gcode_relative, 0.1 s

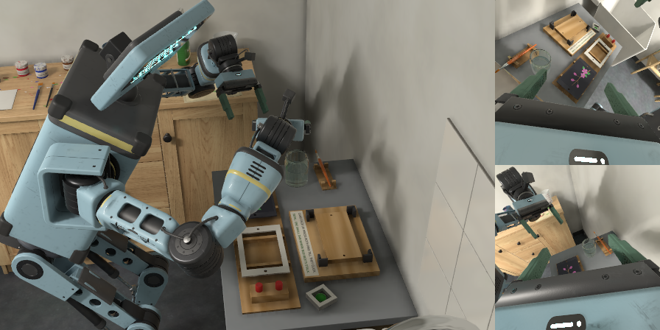R 538 -43 307, 10 90 -42, 99 -12 -1, 110. L 442 152 228, 34 -70 -62, -80 -56 20, 110. Base. Camera 497 -1400 1160, -3 81 -58, 100 1 -4

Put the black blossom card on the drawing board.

T2 G91 G1 X-0.1 Y-0.4 Z0.1
